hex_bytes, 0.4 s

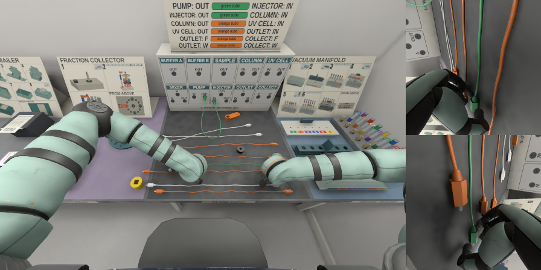R 343 537 253, 70 71 -9, 0 12 99, 14, tips 14 21 91, 14 58 91, 5 37 62. L -147 536 263, -71 70 -9, 0 -12 -99, 14, tips 14 -21 91, 14 -58 92, 6 -37 62. Base. Head 0 46. Camera 1390, 0 78 62, 100 0 0

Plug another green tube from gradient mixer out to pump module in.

804804800800800800E987FA8448008037BC81180080080080180880A7ED7FD80EEE88087B980080385C7F8800800800800800800800800
